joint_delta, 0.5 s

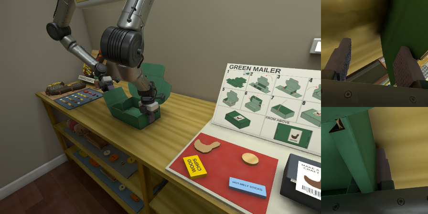R joints -44 -1 -20 93 -19 -53 33, 12 -106 25, 0 0 -100, -12 -99 0, 9. L joints -11 56 -65 100 79 -30 1, 56 237 93, -23 -61 -76, -10 -76 64, 63. Torso joints 751. Base. Camera -560 -604 478, 72 53 -45, 56 -82 -7

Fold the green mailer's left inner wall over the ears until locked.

R504499501487498510503499 L422450554529260559682526 B500500500
